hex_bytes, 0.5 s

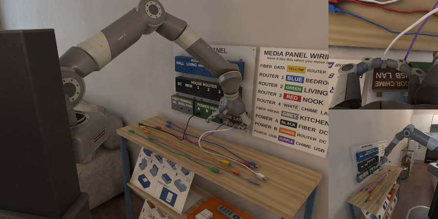R 315 470 1093, 22 93 30, -73 -5 68, 8, tips 0 -15 158, 30 126 155, 0 17 160, -30 125 157. Base. Camera 582, -1 33 95, 100 3 0

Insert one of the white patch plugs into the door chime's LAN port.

8598067E77FD80D801E348006F18888008037FA80096E8BD8007E4814800800800
